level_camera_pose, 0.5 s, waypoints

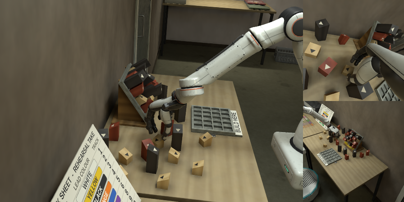R 73 744 1229, 0 100 0, -65 0 76, 47, tips 22 32 176, 34 101 178, 9 100 178, -14 57 94, -30 56 85. Base. Camera 814, 3 44 90, 100 -6 0
R518686557500600500435500576047t500500500i500500500m500500500r500500500l500500500 B500500500

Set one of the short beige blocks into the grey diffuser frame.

R518694557499600500433500574034t500506500i500492500m500493500r499500500l501500500
